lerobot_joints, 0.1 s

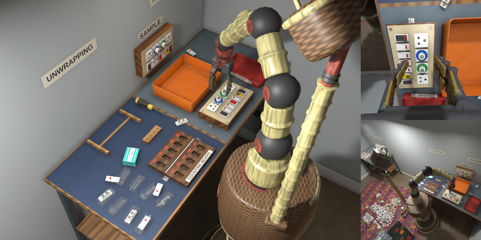R joints 61 9 37 93 -1 40 50, 281 -477 144, 0 0 -100, 94 -34 1, 70. Torso joints 254. Base. Camera 138 915 1474, 16 -64 -75, -97 -24 0
{"j1.pos": 60.9, "j2.pos": 8.6, "j3.pos": 37.3, "j4.pos": 93.2, "j5.pos": -0.8, "j6.pos": 39.9, "j7.pos": 49.8, "grip.pos": 53, "t1.pos": 253.6, "forward.pos": 0.0, "left.pos": 0.0, "turn_left.pos": 0.0}

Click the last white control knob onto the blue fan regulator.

{"j1.pos": 60.9, "j2.pos": 3.3, "j3.pos": 36.0, "j4.pos": 96.7, "j5.pos": -0.8, "j6.pos": 43.3, "j7.pos": 49.8, "grip.pos": 53, "t1.pos": 253.6, "forward.pos": 0.0, "left.pos": 0.1, "turn_left.pos": 0.0}
